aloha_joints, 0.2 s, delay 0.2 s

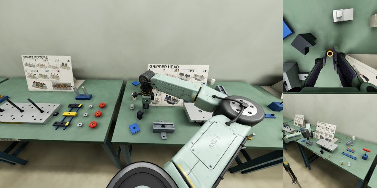R joints 60 102 -89 114 -79 86 -36, 671 -17 28, 0 0 -100, 100 0 0, 18. Torso joints 619. Base. Head 1 41. Camera 240 2 537, 76 2 -65, 2 -100 0
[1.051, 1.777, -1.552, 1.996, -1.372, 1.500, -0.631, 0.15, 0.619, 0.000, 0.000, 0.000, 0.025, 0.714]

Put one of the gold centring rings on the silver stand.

[1.055, 1.791, -1.528, 1.989, -1.348, 1.516, -0.637, 0.00, 0.619, 0.000, 0.000, 0.000, 0.026, 0.714]
